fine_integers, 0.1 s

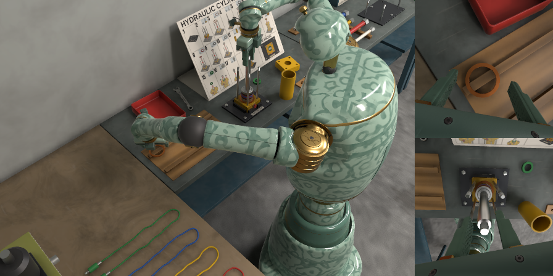R 404 -250 244, -1 0 -100, -17 -98 0, 36. L 640 136 58, 15 -41 -90, -93 -37 1, 80. Base. Camera -11 1058 1271, 29 -62 -73, -92 -39 -4
40447,-24961,24389,31262,-2722,-120,3633,64013,13610,5815,23371,-15884,5327,7982,0,0,0

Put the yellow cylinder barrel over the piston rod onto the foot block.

40117,-25129,26737,31333,-2865,-86,3632,64028,13599,5815,23370,-15885,5333,7982,-1,9,-4
